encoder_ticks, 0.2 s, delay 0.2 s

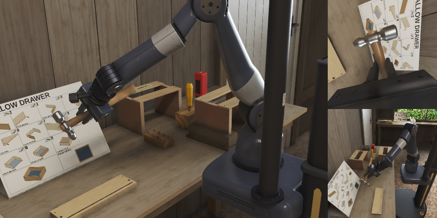R joints -49 32 89 -56 40 -9, 510 331 239, 71 0 -70, 70 11 71, 22. Torso joints 513. Base. Camera -497 1013 714, 64 -68 -36, -73 -68 -3
1494,2409,3060,1411,2507,1944,22,513,0,0,2048

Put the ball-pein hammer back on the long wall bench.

1489,2466,3053,1357,2482,2020,0,513,0,0,2048
